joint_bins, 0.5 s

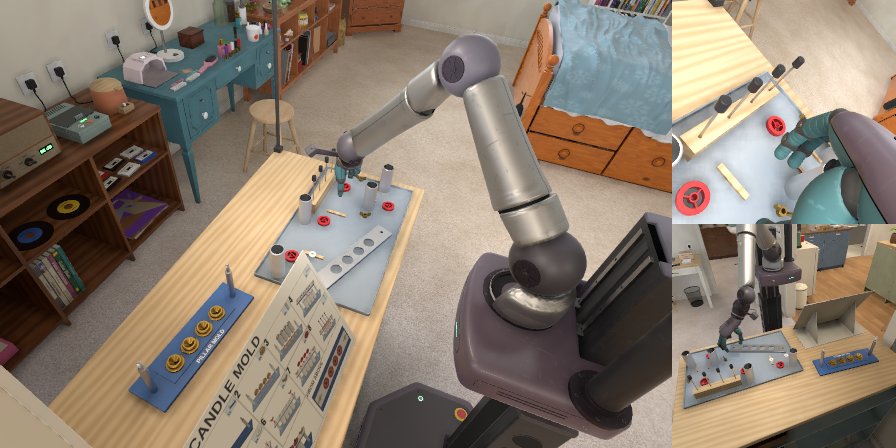R joints 36 50 9 91 -76 30 105, 532 -348 161, -1 0 -100, 31 -95 0, 54, tips 15 12 124, 24 81 126, 6 81 125, -10 40 66, -21 39 59. Torso joints 859. Base. Camera 279 539 891, 20 -69 -70, -93 -35 8

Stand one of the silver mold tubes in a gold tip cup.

167 144 132 100 143 113 80 143 128 128 128 128 128 128 128 128 128 128 128 128 128 128 128 129 128 128 128
